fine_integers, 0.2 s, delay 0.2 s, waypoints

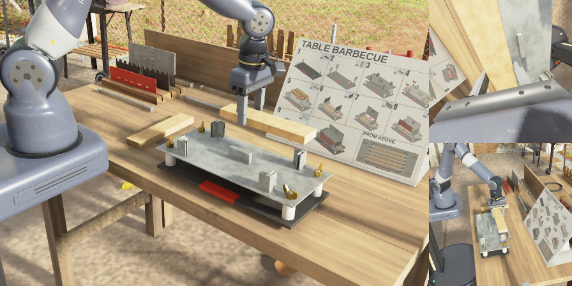R 413 -309 155, 1 1 -100, -100 0 -1, 54. Base. Camera -414 -871 582, 69 56 -45, 63 -77 2
41333,-30902,15493,-22107,22168,17,5381,0,0,0

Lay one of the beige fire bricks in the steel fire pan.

38508,-28545,13801,-22187,22272,103,4382,29,66,-1
